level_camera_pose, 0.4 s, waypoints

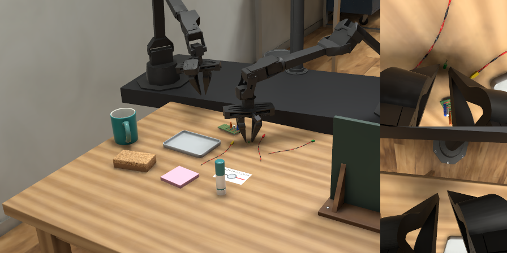R -8 722 1782, 8 100 -3, 97 -9 -22, 15. L 123 779 1525, -3 100 1, -99 -3 -11, 17. Camera 791, -3 43 90, 100 7 0
R498680695508600497597491478015 L531695631497600501401497489017

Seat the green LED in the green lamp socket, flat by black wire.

L531695631497600501401497489012
